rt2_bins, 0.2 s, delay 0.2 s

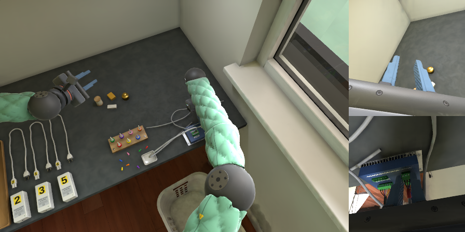R 950 -264 817, -41 -34 -84, 66 -76 -1, 15. L 879 176 1062, 90 -11 -41, -38 -65 -66, 30. Camera 469 -287 1722, 45 15 -88, 29 -96 -2

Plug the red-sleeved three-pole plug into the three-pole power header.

0 127 128 128 128 128 128 186 128 128 128 128 128 128 186
